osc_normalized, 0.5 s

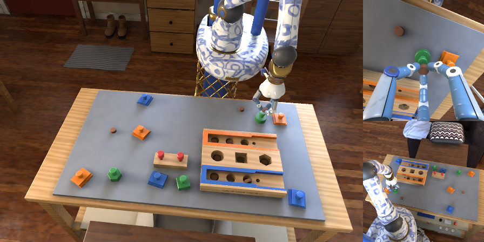R 401 165 86, 0 0 -100, 22 98 0, 18, tips 0 -17 146, 15 8 146, -15 8 146. Base. Camera 1153 -103 843, -65 -6 -76, -10 100 1

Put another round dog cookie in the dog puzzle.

[0.575, -0.331, 0.013, -0.006, -0.005, -0.052, 0.96, 0.000, 0.000, 0.000, 0.000, 0.000, 0.000, 0.000, 0.000, 0.000, 0.000, 0.000, 0.000]
